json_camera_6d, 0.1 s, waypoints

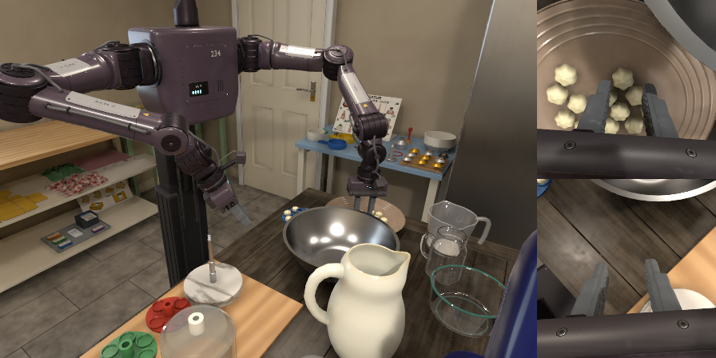R -63 97 881, 51 71 48, 25 41 -88, 35. L 298 109 1089, -1 91 42, -100 -1 1, 30. Base. Camera 618, 0 -90 -43
{"right": {"position": [-0.063, 0.097, 0.881], "rotation": [0.821, -0.569, -0.038, 0.247, 0.414, -0.876], "gripper": 0.035}, "left": {"position": [0.298, 0.109, 1.089], "rotation": [-0.014, 0.424, -0.906, -1.000, -0.012, 0.009], "gripper": 0.030}, "base": [0.000, 0.000, 0.000]}

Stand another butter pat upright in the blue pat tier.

{"right": {"position": [-0.063, 0.097, 0.881], "rotation": [0.819, -0.573, -0.038, 0.247, 0.411, -0.878], "gripper": 0.035}, "left": {"position": [0.302, 0.110, 1.088], "rotation": [-0.009, 0.423, -0.906, -1.000, -0.004, 0.008], "gripper": 0.030}, "base": [0.000, 0.000, 0.000]}
